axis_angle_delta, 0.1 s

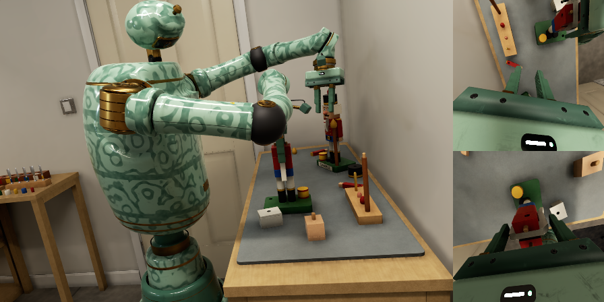R 389 48 984, 0 0 -100, -2 -100 0, 81. L 534 155 1088, -10 -23 -97, -91 42 0, 30. Base. Camera 425 -958 1255, -19 95 -23, 97 16 -15

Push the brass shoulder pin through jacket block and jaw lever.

right position: 0.1 0.0 1.9
left position: 1.0 -0.4 -2.3; rotation: -0.77 -0.01 0.64 3.9
base: 0.0 0.0 0.0
